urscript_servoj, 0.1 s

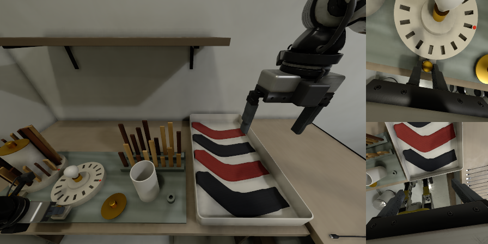R joints 130 51 -102 115 -60 97 -117, 353 -197 375, 0 0 -100, 0 -100 0, 110. L joints 64 104 -105 121 -122 35 -147, 286 448 53, 34 0 -94, 2 -100 0, 24. Torso joints 438. Base. Camera 128 2 548, 82 2 -58, 2 -100 0
servoj([2.2609, 0.8944, -1.7776, 2.0033, -1.0436, 1.7009, -2.0429]) # right
rq_move(0) # right
servoj([1.1171, 1.8110, -1.8369, 2.1135, -2.1211, 0.6109, -2.5584]) # left
rq_move(200) # left
set_torso([0.438])
set_base([0.000, 0.000, 0.0000])

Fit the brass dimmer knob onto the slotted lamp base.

servoj([1.1139, 1.8008, -1.8449, 2.1054, -2.1362, 0.6014, -2.5444]) # left
rq_move(255) # left
